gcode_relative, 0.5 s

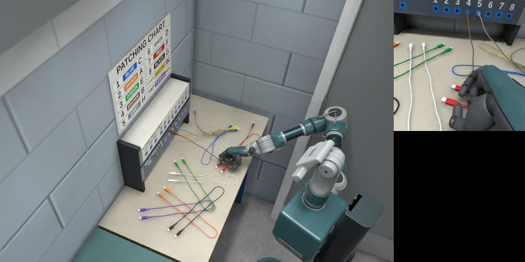R 488 -94 14, 3 54 -84, 99 10 9, 6, tips 18 32 106, 18 63 108, 6 43 74, -10 40 66, -22 39 59. Base. Camera -102 791 1345, 46 -52 -72, -72 -69 4

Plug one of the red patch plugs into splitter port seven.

G91 G1 X0.0 Y8.0 Z-14.5 A0.3 B0.0 C1.8 S6.1
